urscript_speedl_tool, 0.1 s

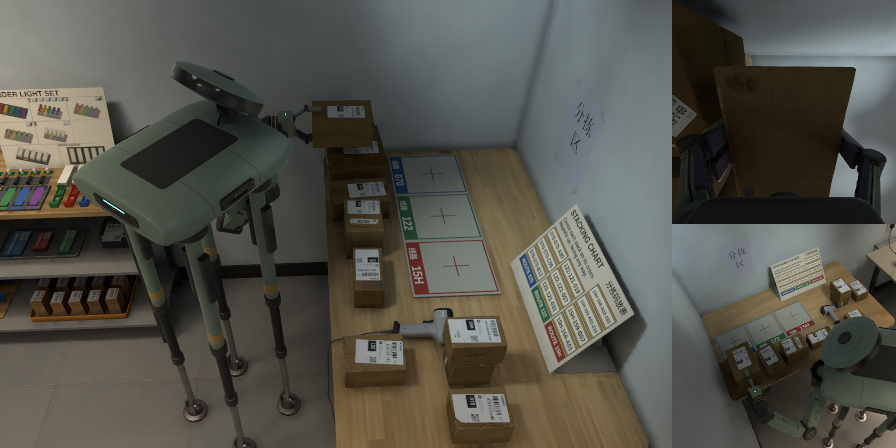R -67 1176 1762, 100 2 4, 2 -100 0, 108. Base. Camera 1438, 0 69 73, 100 1 0

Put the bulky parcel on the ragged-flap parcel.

speedl(in_tool([-0.002, 0.217, 0.002, 0.00, 0.00, 0.00]), a=5)
rq_move(40)
set_base([0.000, 0.000, 0.00])
